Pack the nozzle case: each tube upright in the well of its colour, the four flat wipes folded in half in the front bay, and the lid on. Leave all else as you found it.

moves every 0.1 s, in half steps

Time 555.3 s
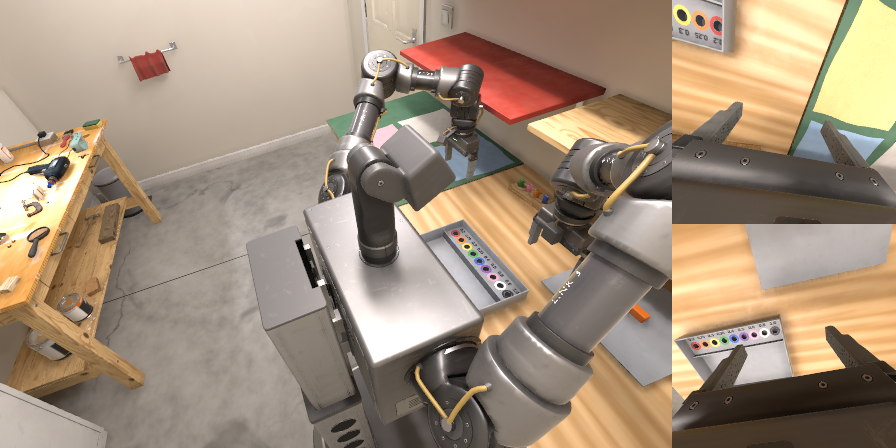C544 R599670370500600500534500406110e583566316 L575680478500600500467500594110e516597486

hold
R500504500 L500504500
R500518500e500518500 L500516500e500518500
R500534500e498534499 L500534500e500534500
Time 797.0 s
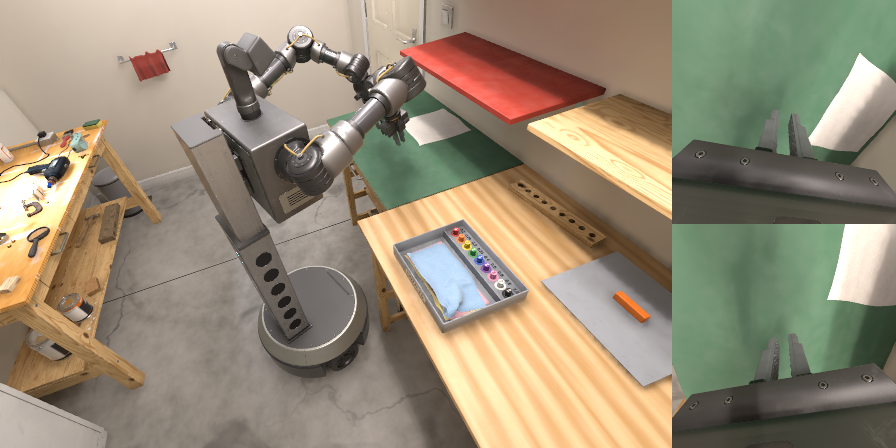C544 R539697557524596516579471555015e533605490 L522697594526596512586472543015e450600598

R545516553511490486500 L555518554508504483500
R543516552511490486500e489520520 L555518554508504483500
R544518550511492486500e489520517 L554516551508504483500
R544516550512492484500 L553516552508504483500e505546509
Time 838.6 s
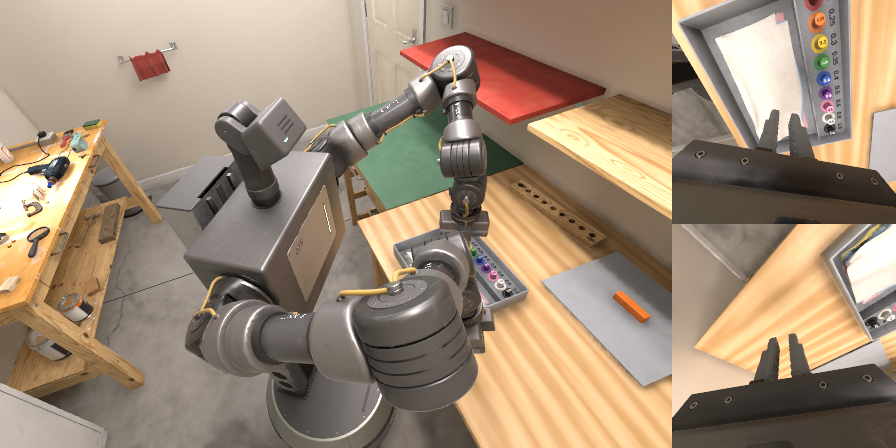C544 R550683332529596495517500599015e507582287 L555686400499600500599501485015e558590452

B504501579
B503501576
B503501572
B503501567
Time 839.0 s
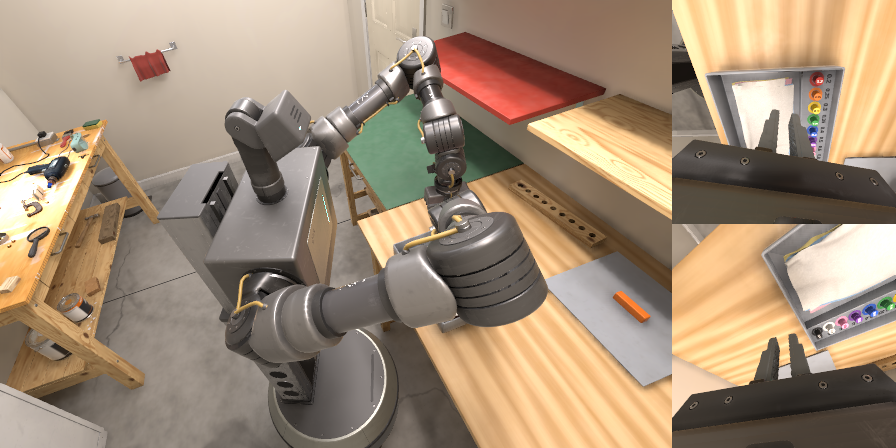C544 R561683359529596502494500600015e529582306 L550686426499600500600501507015e541590478

B502501561
B502501555
B502501549
L500500497 B502501542
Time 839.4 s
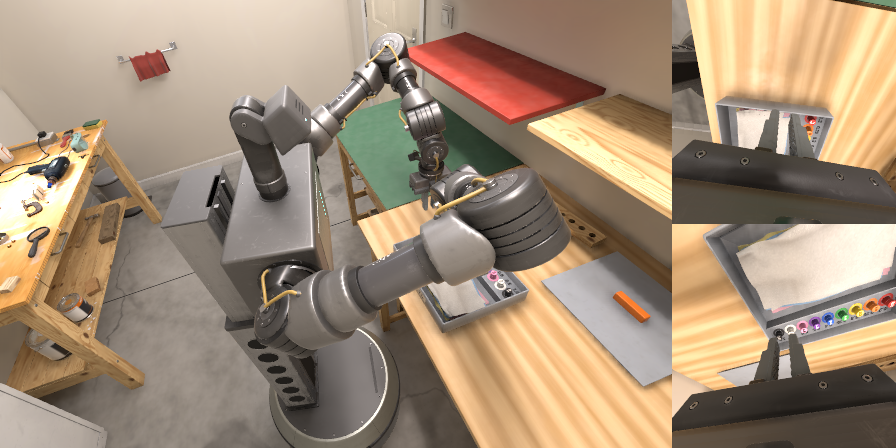C544 R564683379528596506478500598015e543582323 L544686444500600500597501523015e525590494

L501500498 B501501533
R500500497 B500501526
B500501518
R498500496 L501498496 B500501510
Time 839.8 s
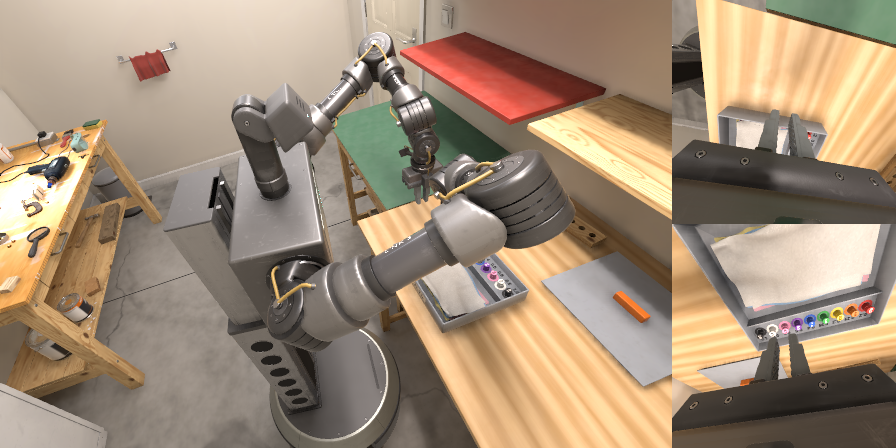C544 R565683388528596508472500596015e548582331 L540686451500600500595501530015e517590501

R500500497
L501500498
hold
hold
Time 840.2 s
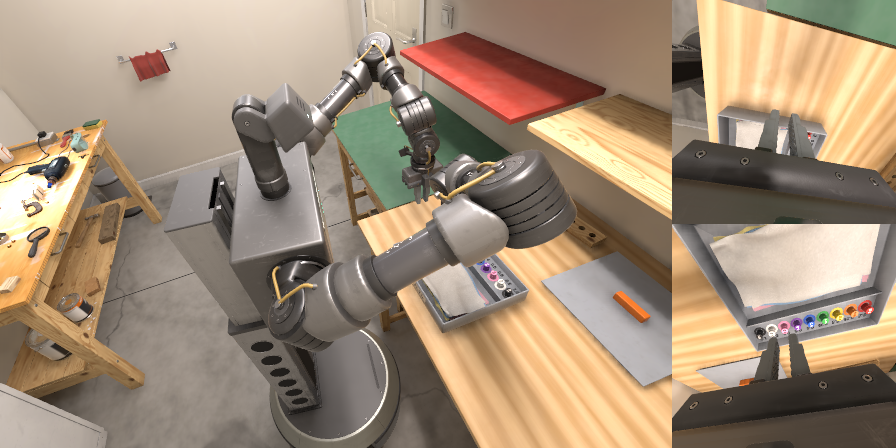C544 R565683388528596508472500596015e548582331 L540686450499600500595501530015e516590501

hold
hold
hold
R501500498500500500540 B500500500
R507500498500500500540
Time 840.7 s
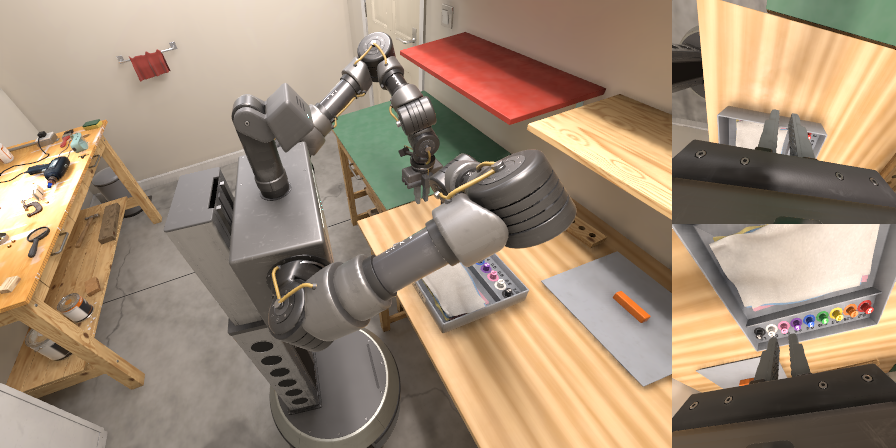C544 R565683388528596508472500596016e548582331 L540686450499600500595501530015e516590501

R515502494501500498540
R530504488501500496540
R545506482501500496540
R564510474502500494540
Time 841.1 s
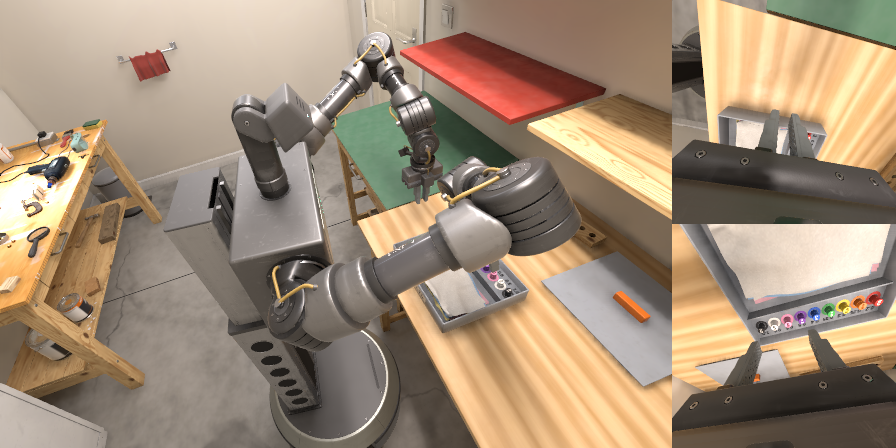C544 R569684386530595509472500596066e550584328 L540686450500600500595501530015e516590501

R578512470502498494531
R582512468503498492500
R583512466502500491500
R582512468502500491500e516538464
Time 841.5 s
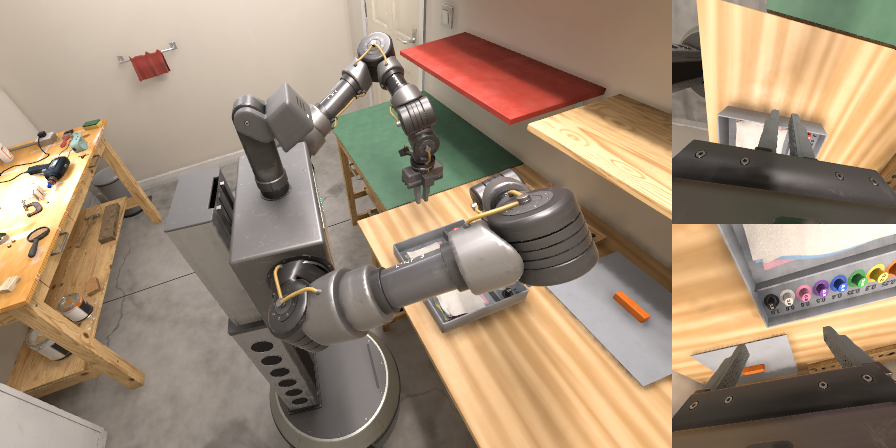C544 R588686379534593511471500596104e553589320 L540686450499600500595501530015e516590501

R583512469502498491500e516540464
R583516469502498491500
R583516469502500491500e513542474
R582518471503500492500e514550476
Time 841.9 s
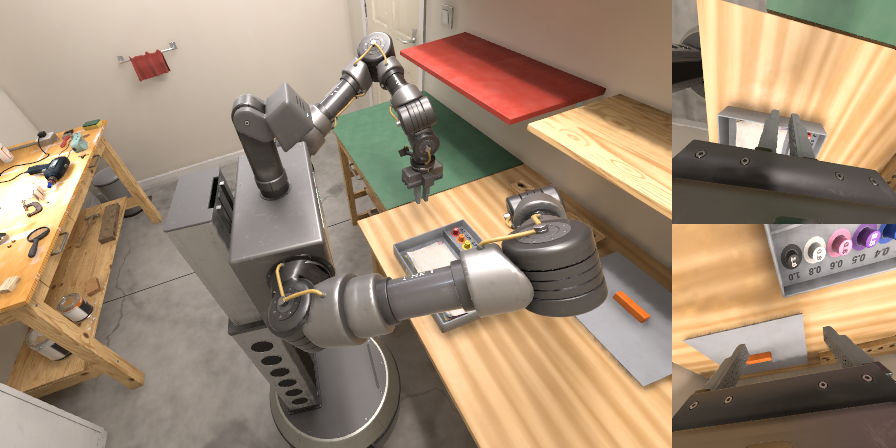C544 R606690372540591512470500595104e556598314 L540686450500600500595501530015e516590501

R579522471503500492500
R581524472502500491500
R580524474502500491500
R580526477503500492500e511550499
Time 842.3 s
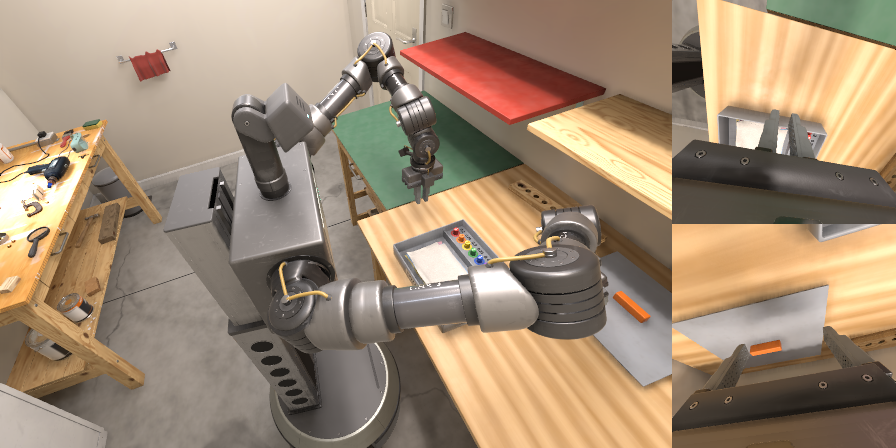C544 R623695366544589514470500595104e558607312 L540686450500600500595501530015e516590501

R580528477503500492500e512554504
R574528477502498494500e510548513
R566524481502498494500
R554520487502500494500
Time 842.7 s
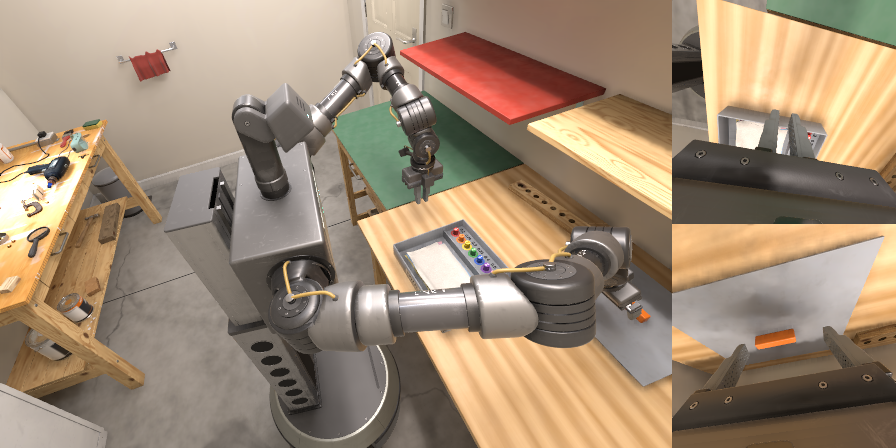C544 R637700361547587515469500595104e560618314 L540686450499600500595501530015e516590501

R544514489
R529510492501500496500
R518506497
hold
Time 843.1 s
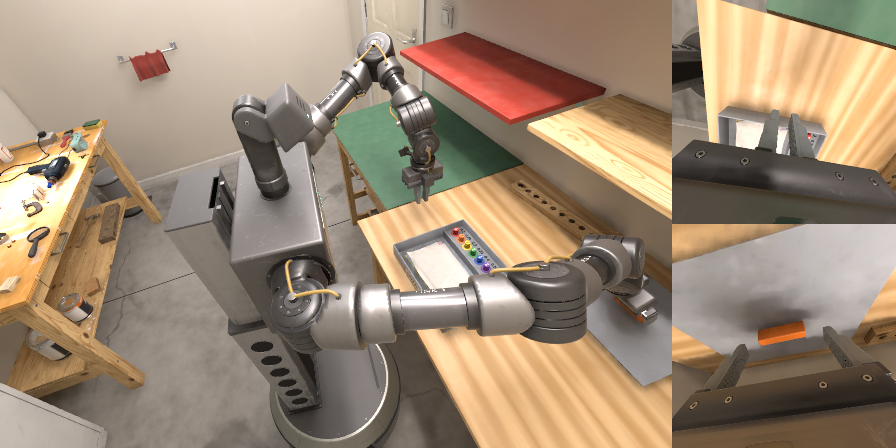C544 R646703359549585516469500595104e561622318 L540686450499600500595501530015e516590501

hold
hold
hold
R503504500
R507510501
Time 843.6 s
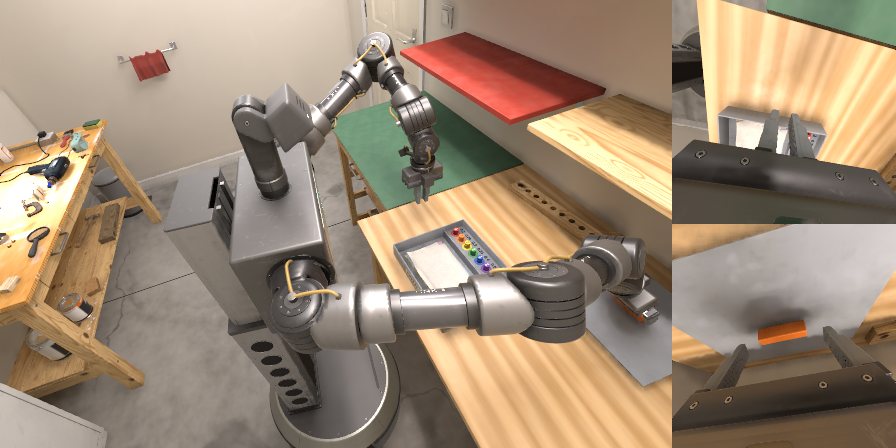C544 R647703359550585516469500595104e561623318 L540686450499600500595501530015e516590501

R512520504
R518524504
R519528505
R518526504
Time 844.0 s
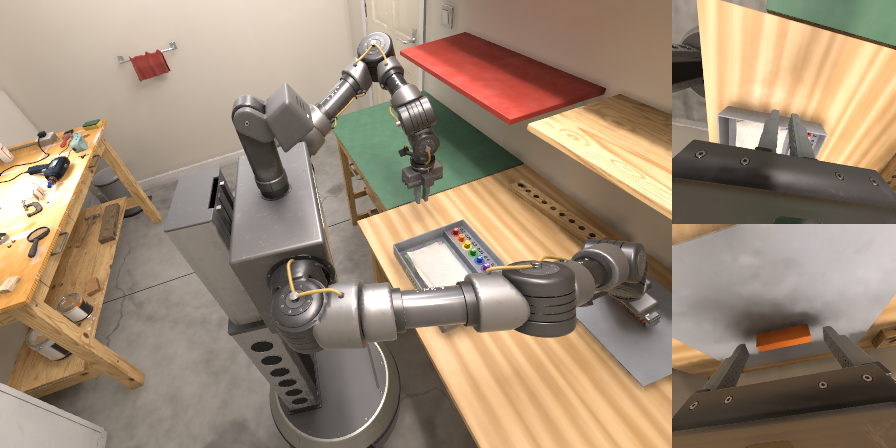C544 R650708360550585516469500595104e562628323 L540686450499600500595501530015e516590501

R512520504
R512514502
R507510501
R504508501
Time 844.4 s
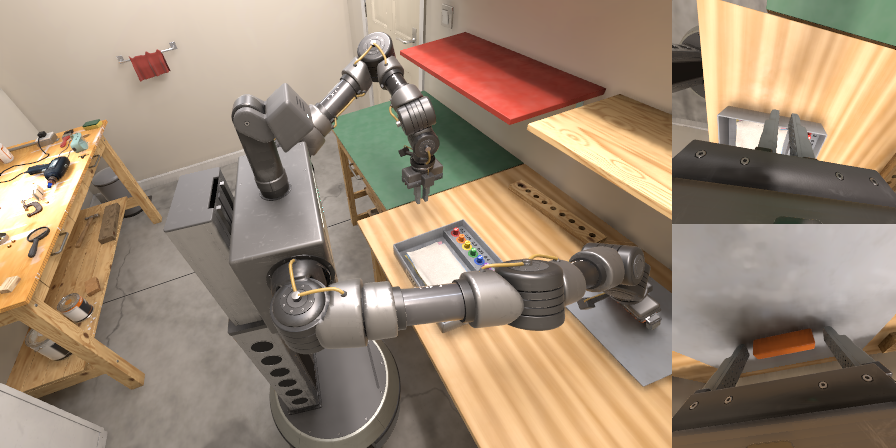C544 R652712360550585516469500595104e562633328 L540686450500600500595501530015e516590501

hold
hold
hold
R500498500500502500460
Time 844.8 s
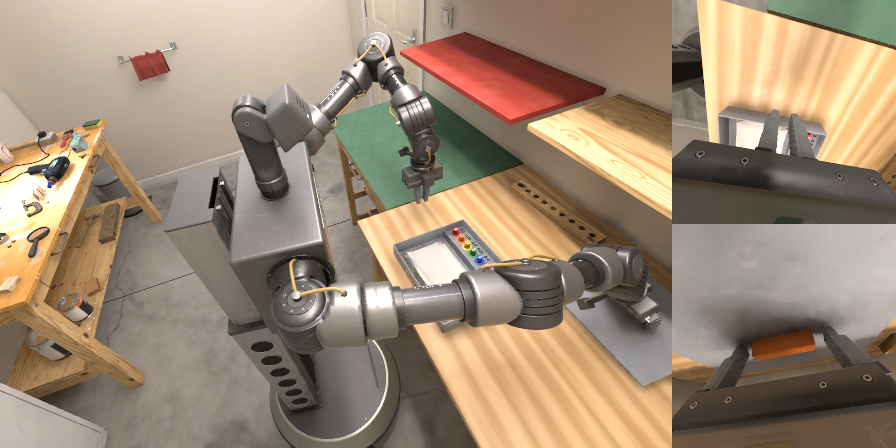C544 R652713360550585516469500595104e561634328 L540686450499600500595501530015e516590501

R500500500500502500460
R500500500500500500460
hold
hold
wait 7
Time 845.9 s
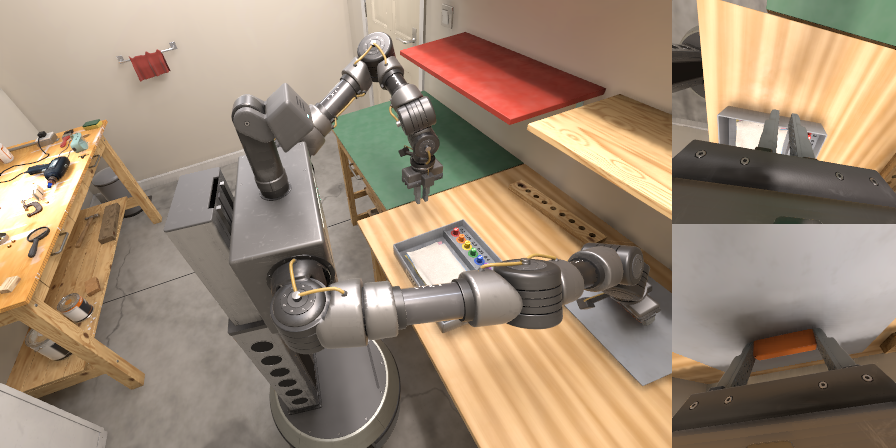C544 R653713360550585516470500595080e561634329 L540686450499600500595501530015e516590501

R498496499
R498490499
R496478499
R493466499
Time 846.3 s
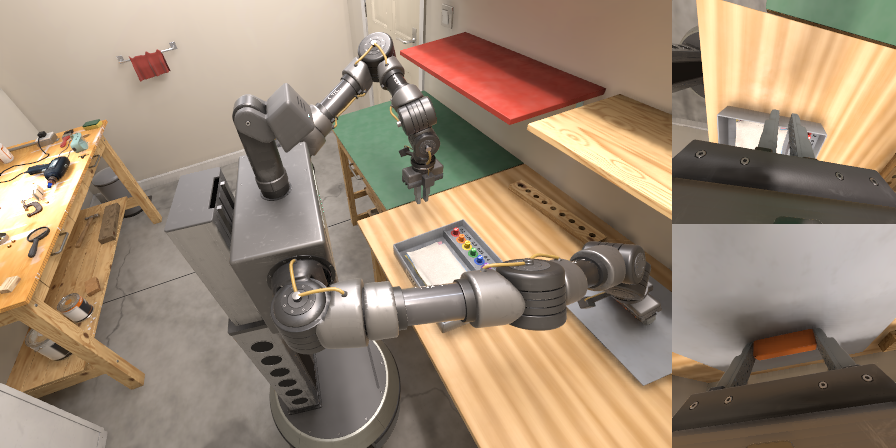C544 R652710360550585516470500595080e562632327 L540686450499600500595501530015e516590501

R488456498
R480452499
R468448502
R453450504
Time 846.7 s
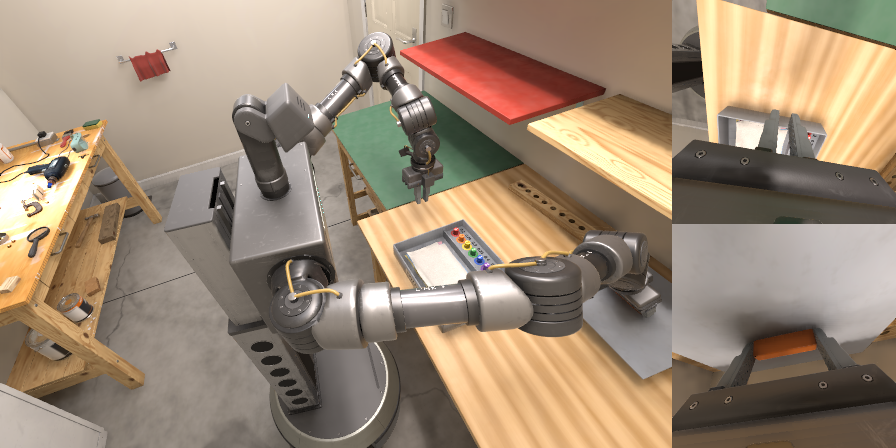C544 R647701360550585516470500595080e561623320 L540686450499600500595501530015e516590501

R444456509
R442464515
R438476520
R437486524
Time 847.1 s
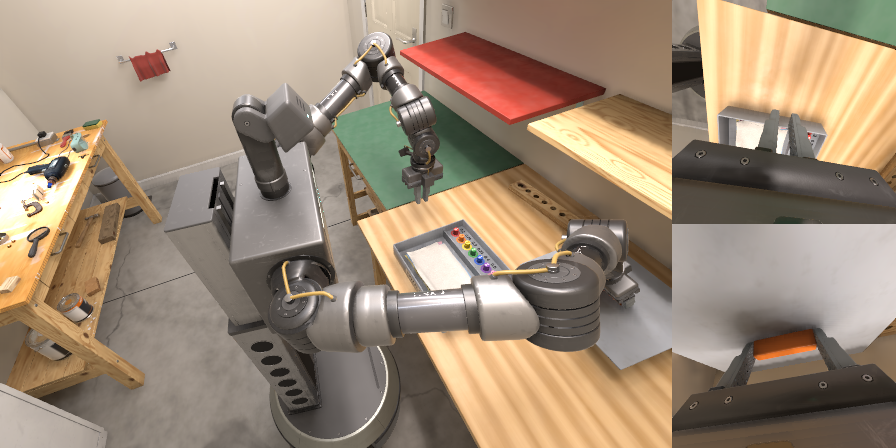C544 R634694364550585516470500595080e560614311 L540686450499600500595501530015e516590501

R435492527
R435496530
R432498531
R432498531
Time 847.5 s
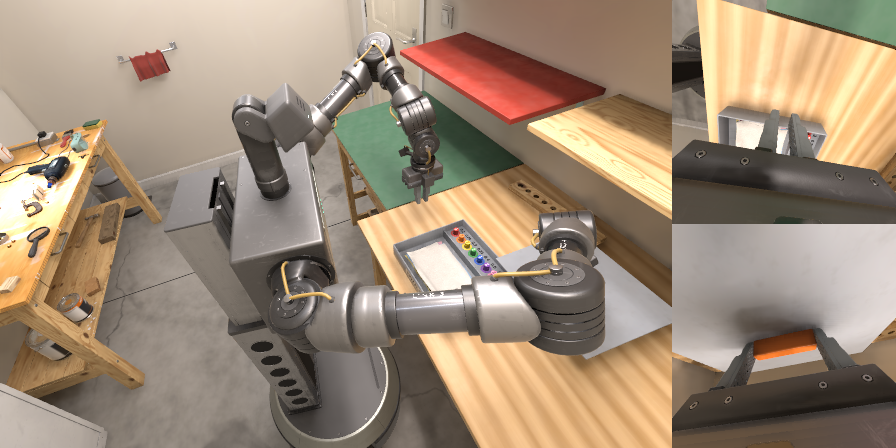C544 R620694370550585516470500595080e559611309 L540686450499600500595501530015e516590501

R434496532
R435496530500498500500
R435498530
R434498529
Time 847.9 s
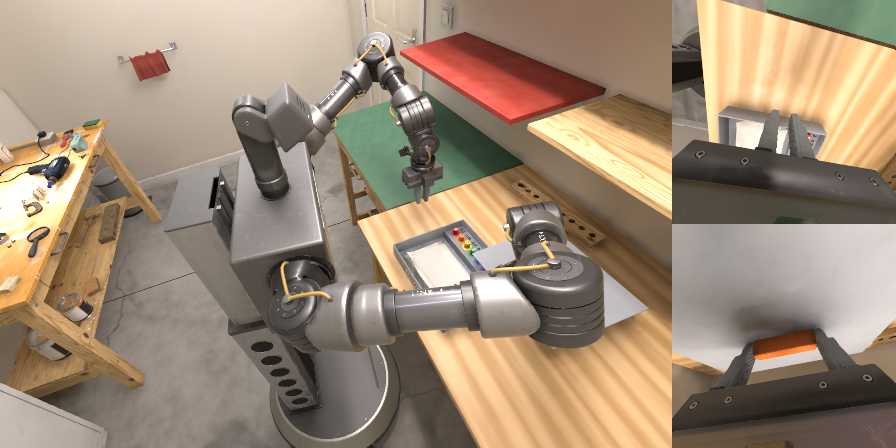C544 R606694376550585516469500595080e558609310 L540686450499600500595501530015e516590501

R432496531
R434496532
R435498530e499484533
R435498530e499484537
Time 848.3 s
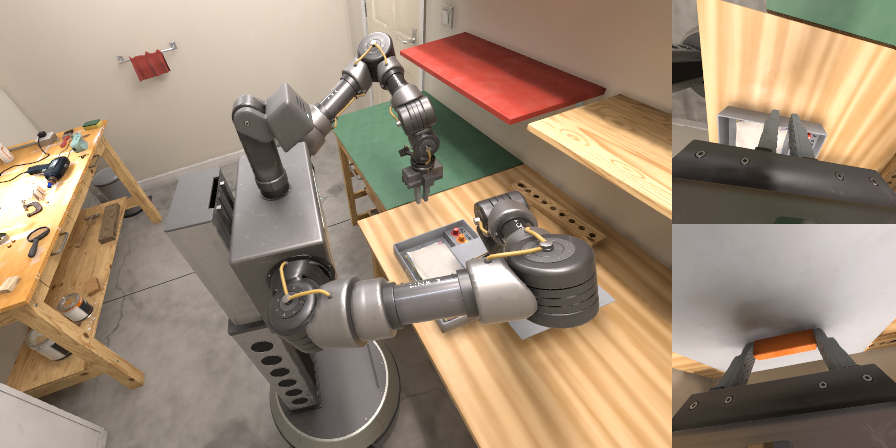C544 R594694382550585516469500595080e558607316 L540686450499600500595501530015e516590501

R434498529e499488540
R434496529e498486544
R432496531e496484550
R435498530e494486556
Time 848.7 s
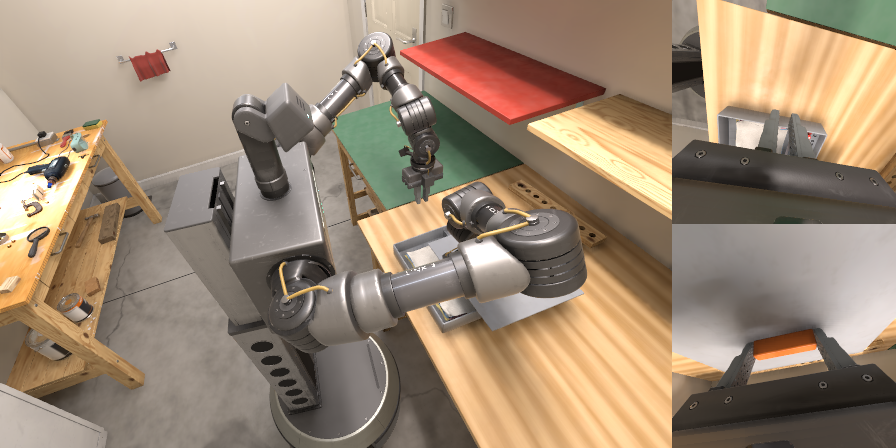C544 R578693389550585516469500595080e558604326 L540686450499600500595501530015e516590501

R435498530e492486558
R435498530500498500500e490488561
R436502529e486482563
R444506525e478472569
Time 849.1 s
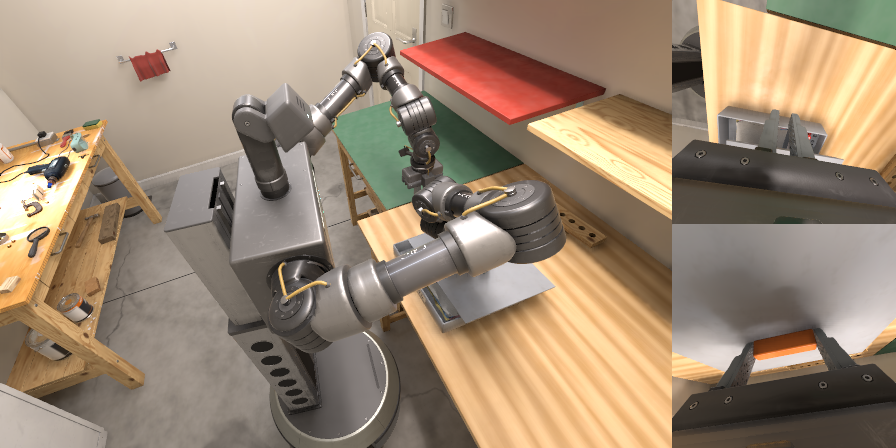C544 R565694395550585517469500595080e556601339 L540686450499600500595501530015e516590501

R451510520e477476564
R458514518
R467514512
R474510510
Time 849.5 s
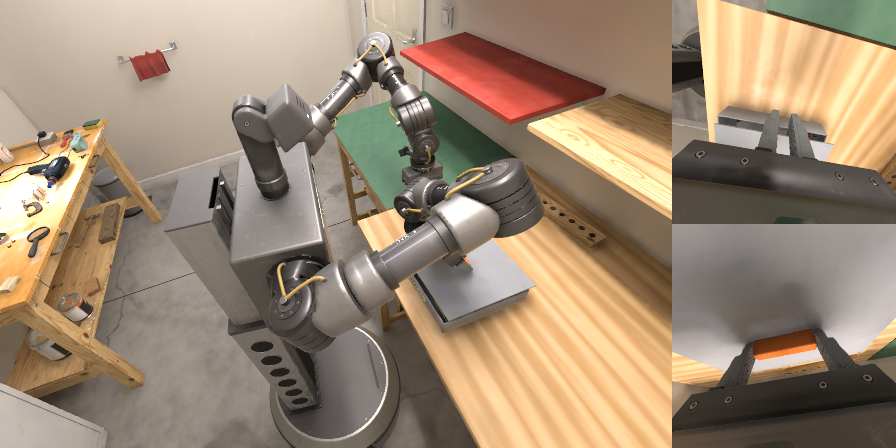C544 R557697398550585516469500595080e552599351 L540686450499600500595501530015e516590501

R482506506
R489504504
R496500502
hold
hold
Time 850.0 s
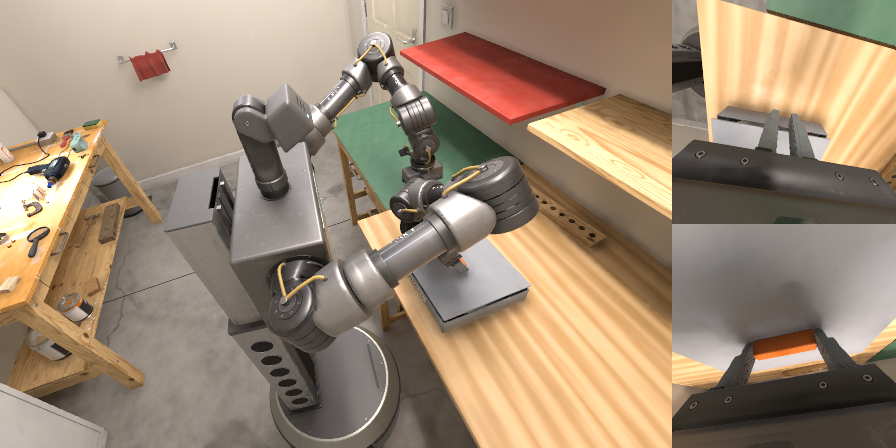C544 R555698399550585516469500595080e552600354 L540686450499600500595501530015e516590501

hold
R498500499
R500504500
R500506500
R499506502
